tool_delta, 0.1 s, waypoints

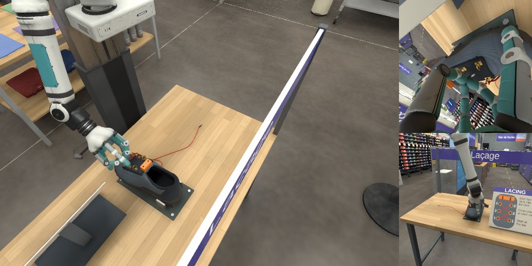R -268 697 410, 65 67 -36, 48 0 88, 1, tips 0 -8 134, 98 -32 141, 7 7 134, -6 5 134, -98 -32 140. Base. Camera 849, 0 80 61, 100 0 0

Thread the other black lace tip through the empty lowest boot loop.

R505500514500500500499t500505496i500500500m496495497r504497497l500500500 B500500500
